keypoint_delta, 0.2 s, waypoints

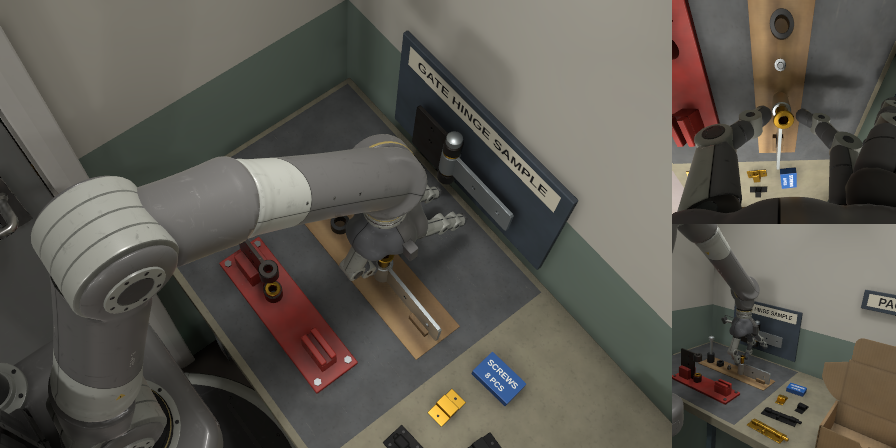R 65 1149 504, 5 100 6, 80 -7 60, 33, tips 0 -29 176, 30 123 158, 0 27 178, -30 124 157. Camera 1227, -1 90 44, 100 1 0

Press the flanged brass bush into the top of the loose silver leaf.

R505485490485499515493497519t500499500i500502499m500500500r500500500
